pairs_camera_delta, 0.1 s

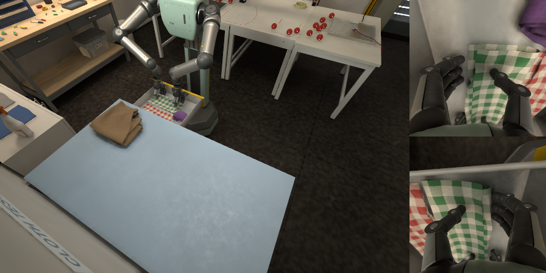R -388 -352 1670, -7 68 73, 48 -62 62, 49, tips 0 -32 145, 23 34 146, 0 34 146, -23 34 146. L -220 -278 1615, -5 67 74, -49 63 -61, 51, tips 0 32 145, 23 -32 146, 0 -37 146, -23 -35 146. Base. Camera 1824, 0 -60 -80

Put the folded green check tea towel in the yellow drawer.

R: position x=+2 y=-2 z=+3 rotation rx=+1.3 ry=+0.9 rz=-0.6 grip=-2 thumb thumb_x=+0 thumb_y=-1 thumb_z=+0 index index_x=+0 index_y=-3 index_z=+1 middle middle_x=+0 middle_y=-3 middle_z=+1 ring ring_x=+0 ring_y=+2 ring_z=+0 | L: position x=+2 y=-2 z=+3 rotation rx=+1.0 ry=+0.5 rz=-0.4 grip=-2 thumb thumb_x=+0 thumb_y=+0 thumb_z=+0 index index_x=+0 index_y=+1 index_z=+1 middle middle_x=+0 middle_y=+3 middle_z=+1 ring ring_x=+0 ring_y=+2 ring_z=+1
